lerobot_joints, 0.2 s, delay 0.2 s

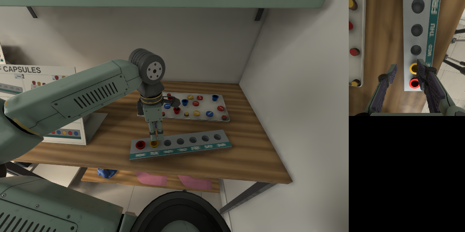R joints -91 109 65 129 59 96 32, 529 106 875, 0 0 -100, -97 -24 0, 47. Torso joints 515. Base. Head 6 45. Camera 237 9 1247, 71 7 -70, 11 -99 0
{"j1.pos": -90.5, "j2.pos": 109.2, "j3.pos": 64.8, "j4.pos": 129.2, "j5.pos": 59.0, "j6.pos": 96.0, "j7.pos": 31.5, "grip.pos": 39, "t1.pos": 514.7, "forward.pos": 0.0, "left.pos": 0.0, "turn_left.pos": 0.0, "pan.pos": 6.0, "tilt.pos": 44.5}

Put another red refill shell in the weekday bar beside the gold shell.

{"j1.pos": -73.7, "j2.pos": 111.7, "j3.pos": 72.7, "j4.pos": 114.6, "j5.pos": 62.9, "j6.pos": 95.5, "j7.pos": 30.5, "grip.pos": 39, "t1.pos": 514.3, "forward.pos": 0.0, "left.pos": 0.0, "turn_left.pos": 0.0, "pan.pos": 6.1, "tilt.pos": 44.5}
